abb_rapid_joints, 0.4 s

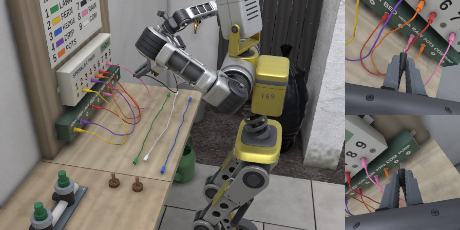R joints 133 66 -121 126 -111 57 -92, 493 -240 250, 74 11 -66, -18 -91 -37, 12. L joints 125 9 -109 115 -112 78 -41, 451 -16 223, 75 1 -66, 31 -88 35, 12. Torso joints 411. Base. Camera -68 1314 909, 23 -82 -53, -96 -27 0
T_ROB_R: MoveAbsJ [133.4,66.0,-121.3,125.6,-111.4,57.0,-92.2], vmax, fine, tool0;
T_ROB_R: g_MoveTo 11.7;
T_ROB_L: MoveAbsJ [124.7,9.2,-108.9,115.3,-111.8,77.8,-41.2], vmax, fine, tool0;
T_ROB_L: g_MoveTo 11.7;
Set_torso [411.0];
Set_base [0.0,0.0,0.0];

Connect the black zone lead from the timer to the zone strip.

T_ROB_R: MoveAbsJ [125.4,58.8,-120.6,104.2,-92.8,39.2,-120.9], vmax, fine, tool0;
T_ROB_R: g_MoveTo 0.0;
T_ROB_L: MoveAbsJ [120.5,15.5,-109.0,105.9,-116.4,59.8,-60.9], vmax, fine, tool0;
T_ROB_L: g_MoveTo 0.0;
Set_base [-0.1,0.0,0.0];
